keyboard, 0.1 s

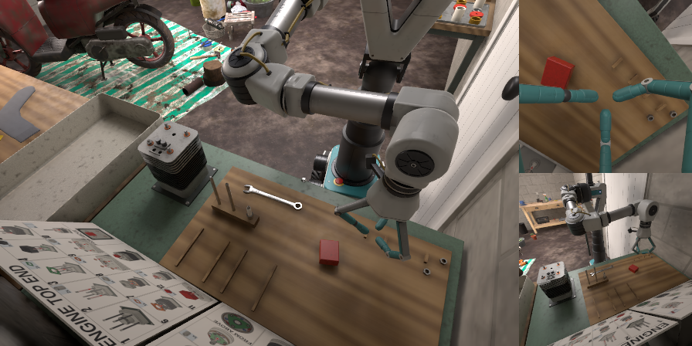R 203 590 276, 0 100 1, 97 0 -25, 21, tips 0 -17 168, 15 9 168, -15 9 167. Base. Camera 662, -6 78 62, 100 7 0

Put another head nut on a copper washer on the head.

> d20 f7 s10 e1
